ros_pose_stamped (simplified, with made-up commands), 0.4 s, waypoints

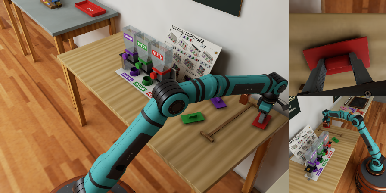R 971 -211 27, 0 0 -100, -96 -29 0, 43. Base. Camera -52 -683 1000, 41 65 -64, 82 -56 -4
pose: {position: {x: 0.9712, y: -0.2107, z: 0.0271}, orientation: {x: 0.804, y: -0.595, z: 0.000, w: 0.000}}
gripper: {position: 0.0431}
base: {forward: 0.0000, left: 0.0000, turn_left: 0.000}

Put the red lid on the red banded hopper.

pose: {position: {x: 0.9717, y: -0.2097, z: 0.0423}, orientation: {x: 0.801, y: -0.598, z: 0.000, w: 0.001}}
gripper: {position: 0.0331}
base: {forward: 0.0001, left: 0.0001, turn_left: 0.000}
